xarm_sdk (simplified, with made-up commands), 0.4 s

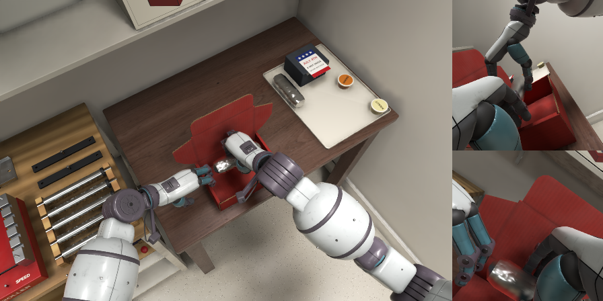R 638 -124 878, 26 -1 -97, 97 -2 26, 43, tips 22 26 153, 30 90 155, 5 90 154. L 620 16 837, 4 -36 -93, -14 92 -36, 62, tips 21 -17 153, 30 -99 155, 6 -100 154. Base. Camera 263 86 1754, 42 -20 -89, -51 -86 -5
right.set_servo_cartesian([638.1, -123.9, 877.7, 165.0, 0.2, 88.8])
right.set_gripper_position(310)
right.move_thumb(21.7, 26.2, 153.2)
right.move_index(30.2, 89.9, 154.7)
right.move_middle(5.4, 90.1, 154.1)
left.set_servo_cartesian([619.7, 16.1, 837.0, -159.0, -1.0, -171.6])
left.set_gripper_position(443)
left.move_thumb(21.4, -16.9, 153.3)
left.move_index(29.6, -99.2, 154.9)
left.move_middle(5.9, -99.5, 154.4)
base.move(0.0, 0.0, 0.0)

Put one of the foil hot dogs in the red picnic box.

right.set_servo_cartesian([637.4, -123.1, 844.3, 164.9, -0.2, 88.8])
right.set_gripper_position(203)
right.move_thumb(22.7, 39.9, 150.9)
right.move_index(30.0, 81.2, 153.3)
right.move_middle(5.5, 85.4, 153.0)
left.set_servo_cartesian([619.4, 16.0, 837.2, -159.0, -1.0, -171.6])
left.set_gripper_position(447)
left.move_thumb(21.5, -16.5, 153.3)
left.move_index(29.6, -99.4, 154.9)
left.move_middle(5.9, -99.7, 154.4)
base.move(-0.1, 0.0, 0.0)
